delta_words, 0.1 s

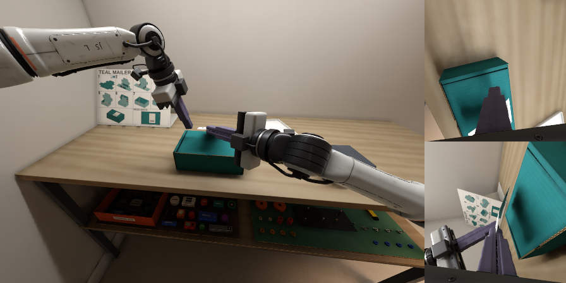R -2 212 383, -64 22 74, -4 95 -31, 0. L -85 231 455, 24 94 24, 11 -28 95, 0. Base. Head 4 34. Camera 365, 0 55 83, 100 0 0

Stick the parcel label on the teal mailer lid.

R left 1 down 13 tipaway 0 close 1 L right 0 B500500500
